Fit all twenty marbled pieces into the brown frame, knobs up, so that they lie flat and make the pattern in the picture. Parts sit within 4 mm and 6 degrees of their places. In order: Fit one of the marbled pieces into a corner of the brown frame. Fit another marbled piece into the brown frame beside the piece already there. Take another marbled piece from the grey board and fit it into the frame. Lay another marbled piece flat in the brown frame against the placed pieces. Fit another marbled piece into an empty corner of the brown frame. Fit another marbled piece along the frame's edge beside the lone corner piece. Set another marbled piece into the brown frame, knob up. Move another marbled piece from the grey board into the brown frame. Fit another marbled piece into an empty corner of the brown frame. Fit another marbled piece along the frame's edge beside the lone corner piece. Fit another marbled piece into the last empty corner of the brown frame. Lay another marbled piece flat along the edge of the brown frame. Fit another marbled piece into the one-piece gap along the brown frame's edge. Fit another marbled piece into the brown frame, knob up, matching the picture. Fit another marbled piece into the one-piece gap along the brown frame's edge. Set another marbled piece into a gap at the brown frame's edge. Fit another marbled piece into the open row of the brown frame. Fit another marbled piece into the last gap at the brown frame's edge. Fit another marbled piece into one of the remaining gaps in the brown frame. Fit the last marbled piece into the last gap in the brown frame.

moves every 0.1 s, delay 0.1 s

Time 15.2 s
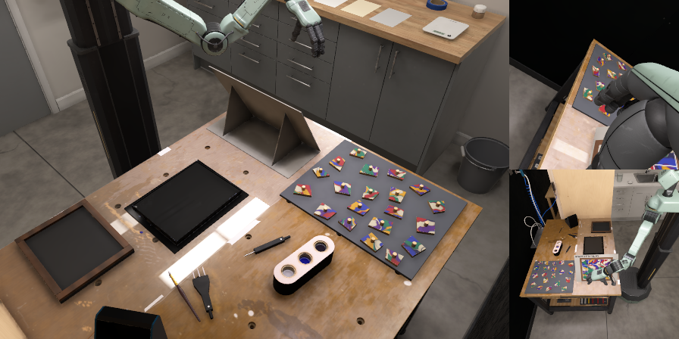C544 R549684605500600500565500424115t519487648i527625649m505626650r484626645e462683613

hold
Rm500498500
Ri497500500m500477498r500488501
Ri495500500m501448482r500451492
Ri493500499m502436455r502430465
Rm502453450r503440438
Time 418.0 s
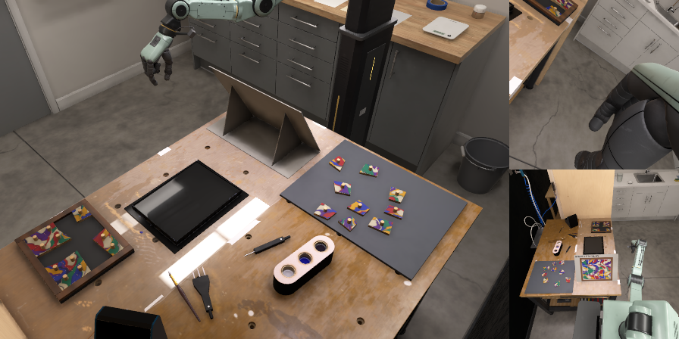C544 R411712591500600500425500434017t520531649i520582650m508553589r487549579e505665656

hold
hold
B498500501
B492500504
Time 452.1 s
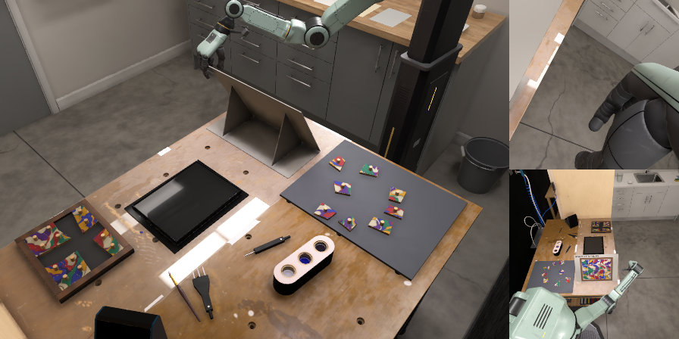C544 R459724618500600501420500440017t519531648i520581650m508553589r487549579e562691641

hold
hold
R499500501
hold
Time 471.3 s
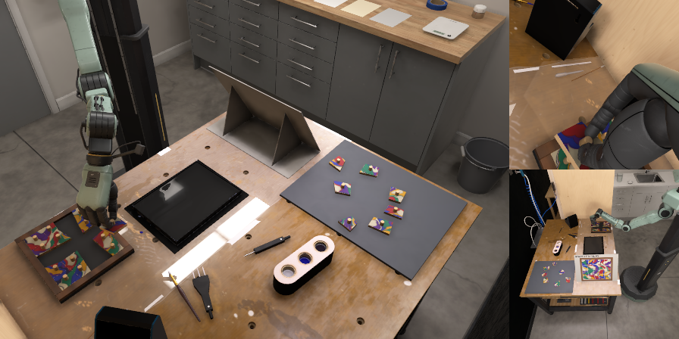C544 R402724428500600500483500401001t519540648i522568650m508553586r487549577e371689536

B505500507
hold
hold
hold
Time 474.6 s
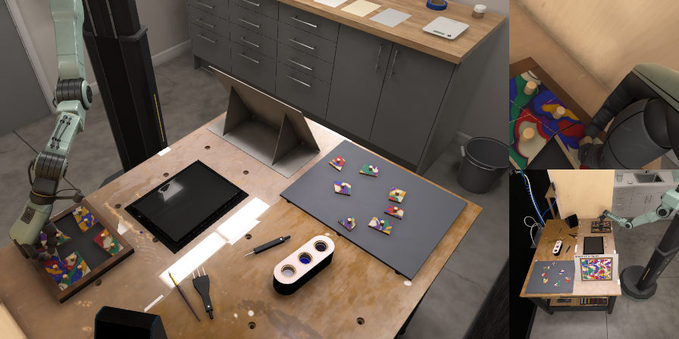C544 R351750419499600497449497414002t520540648i522568650m508553586r487549577e352693534

Rt500499500i500501500
Rt500498500i500501500
Rt500498500i500502500
Rt500495500i499506500m500500501
R500498500t500492500i499510500m500500502r500500502
R500490500t500492500i498510500
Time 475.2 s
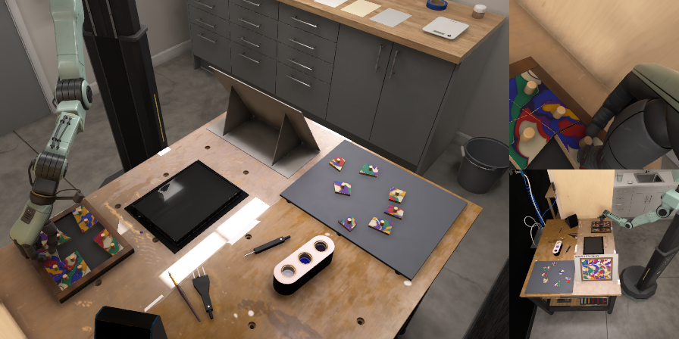C544 R351749419499600497449497414008t519536649i521573650m508553587r487549577e352693534

R501481501t500496500i499507500m500500502r500500502
R508475501500499500500
R518472502500497500500t500501500r500500501
R535475503501493500500
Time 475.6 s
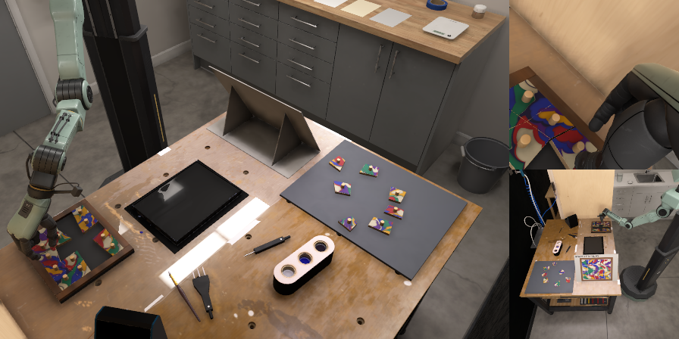C544 R354740419499600497450497414018t519530649i520581650m508553589r487549579e354693534

R551481505501491500500
R558485508501490500500
R559488511501490500500
R558491513501490500500
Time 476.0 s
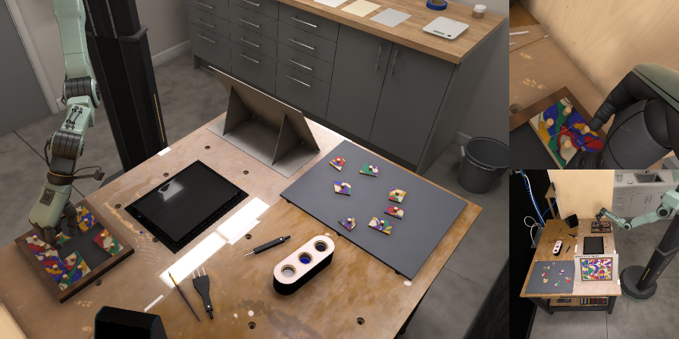C544 R376732422499600498462498407017t519531649i520581650m508553589r487549579e363692535

R557492514501489500500
R557492516501489499500
R557493519501490499500
R556494521500489500500
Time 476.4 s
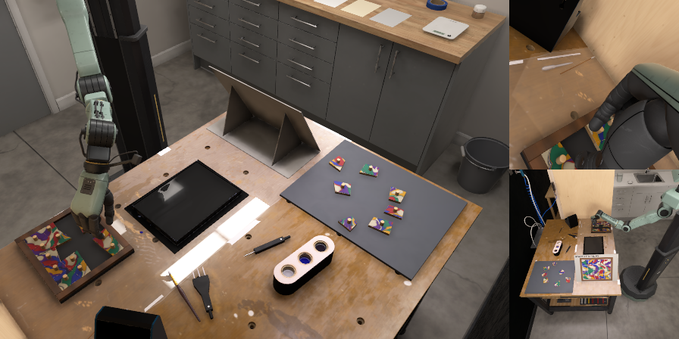C544 R402728429500600499478498403017t519531649i520581650m508553589r487549579e373691538

R555494523500489500500
R554494525501490499500
R553494526501490499500
R552495529501489500500
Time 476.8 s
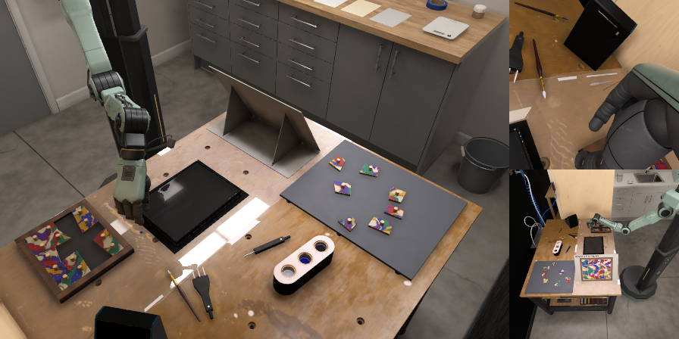C544 R427726440500600499494499400017t519531649i520581650m508553589r487549579e382691543

R550496530501489500500
R540497525501492499500
R527498518501494499500
R513499509
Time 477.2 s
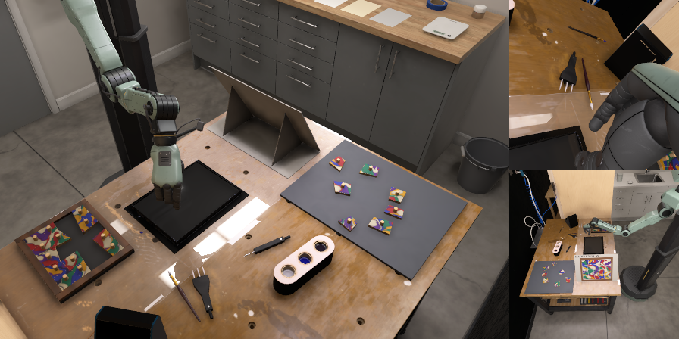C544 R447724452500600500508500400017t519531649i520581650m508553589r487549579e389690547

hold
hold
R500500500500500500500
hold
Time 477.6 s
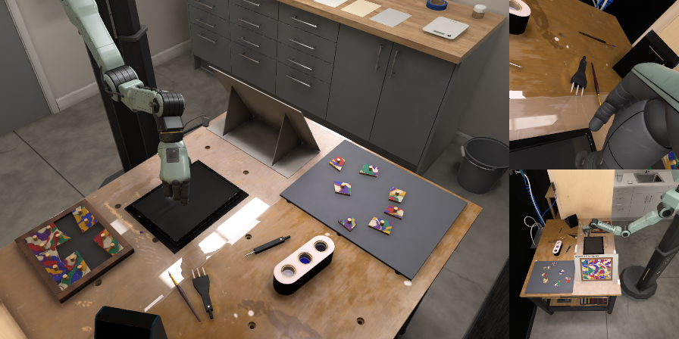C544 R449724453500600500510500400017t519531649i520581650m508553589r487549579e390690547

B499500499
B497500497
B494500494
B491500491
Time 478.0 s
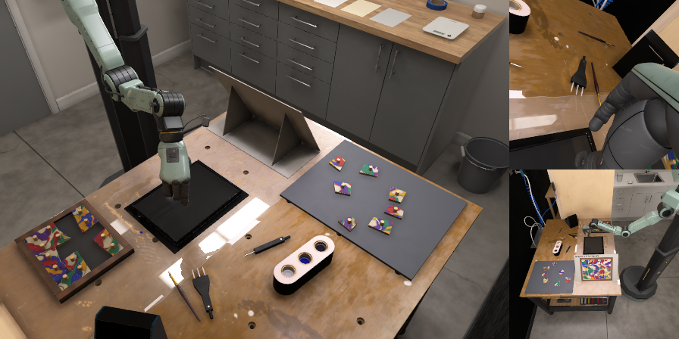C544 R448724453500600500509500400017t519531649i520581650m508553589r487549579e389690548

B488500488
B485500485
B482500482
B478500479
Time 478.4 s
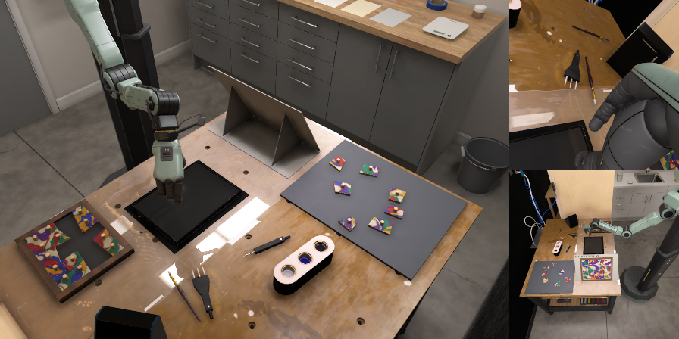C544 R443724455500600500505500400017t519531649i520581650m508553589r487549579e388690553

R499499500 B475501475
R499499501 B473501472
B470501472
B467501469
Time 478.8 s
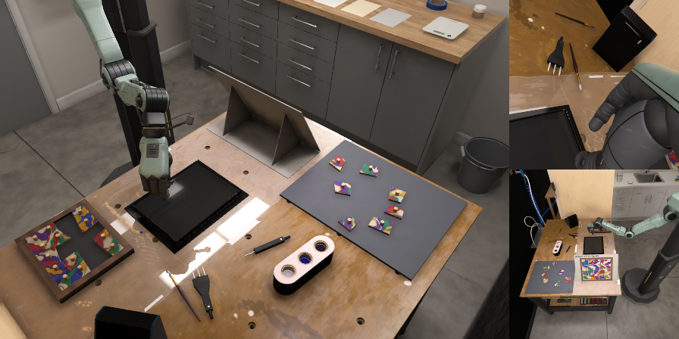C544 R432724459500600500497500400017t519531649i520581650m508553589r487549579e385690561

R500500500 B464501465
B462501463
B460501460
B457502457
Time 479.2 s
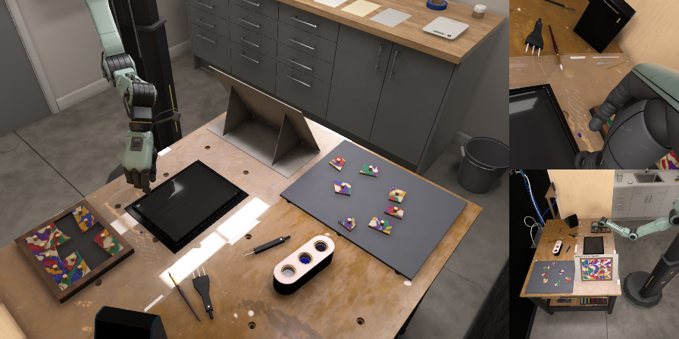C544 R418724466500600500486500401017t519531649i520581650m508553589r487549579e382690573

B454502454
B452502453
B450502451
B448503449
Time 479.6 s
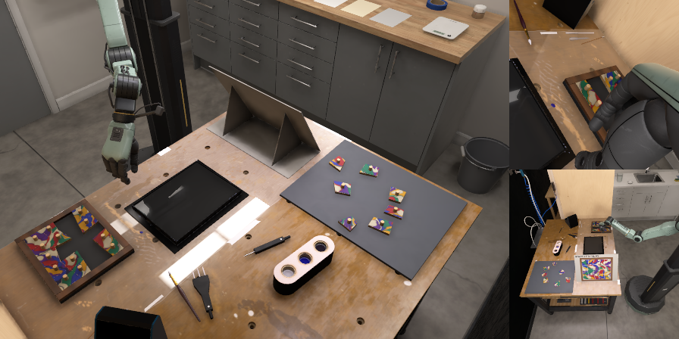C544 R401724478500600500471500404017t519531649i520581650m508553589r487549579e381690589

R500500500 B446503447
B445503447
B443503445
R500500500 B441503442
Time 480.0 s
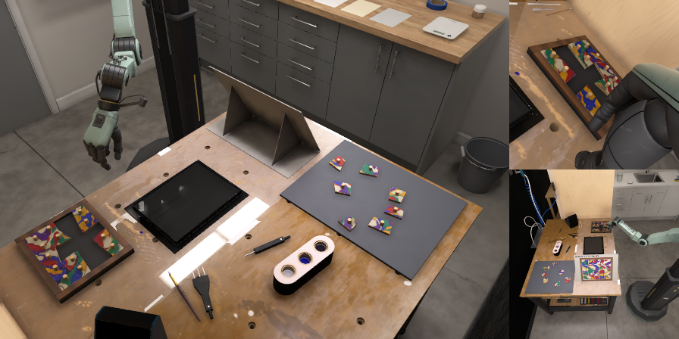C544 R383724494500600500456500410017t519531649i520581650m508553589r487549579e383690608

B440504441
B439504439
B437504440
B436504439
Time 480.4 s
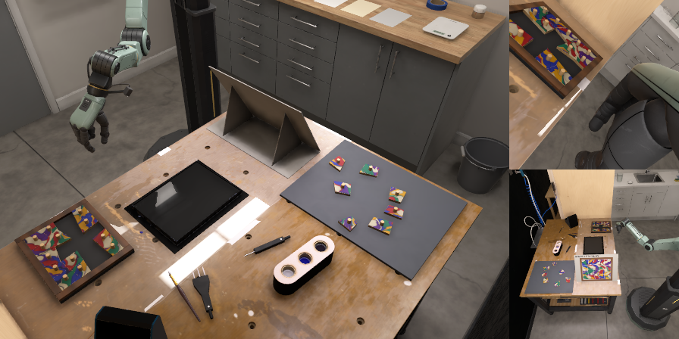C544 R367724516500600500439500420017t519531649i520581650m508553589r487549579e388690627

B436504437
B435504437
R500500500 B434504436
R500500500 B434505435
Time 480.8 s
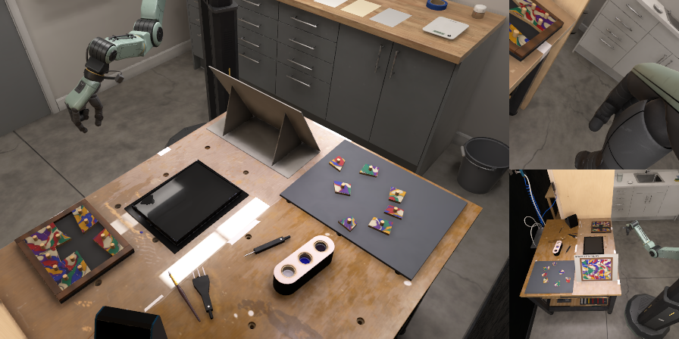C544 R355724541500600500425500434017t519531649i520581650m508553589r487549579e399690647

B434505435
B434505437
B434504437
B434504437
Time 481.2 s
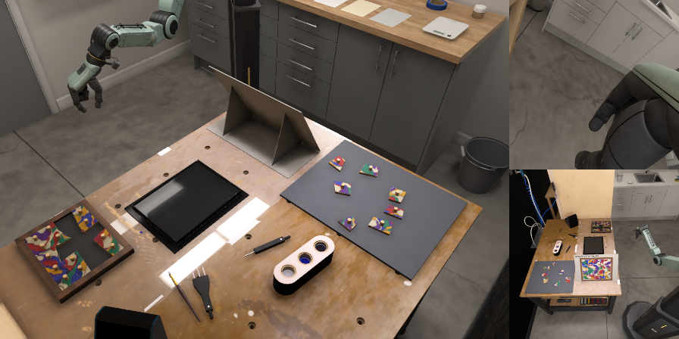C544 R348724570500600500413500451017t519531649i520581650m508553589r487549579e412690664

B434505436
B434505436
B435504439
B436504440
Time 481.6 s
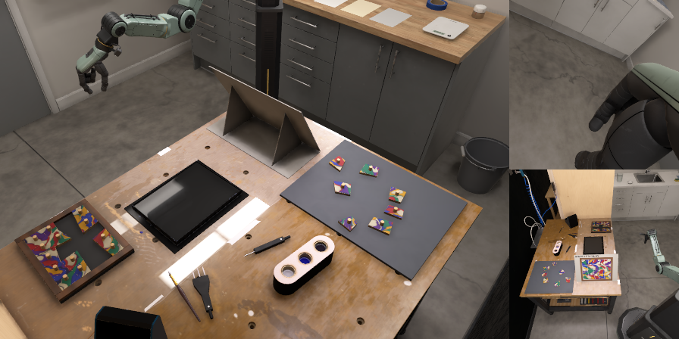C544 R347724600500600500405500470017t519531649i520581650m508553589r487549579e430690678

B437504439
B438504441
B440504443
B441504444
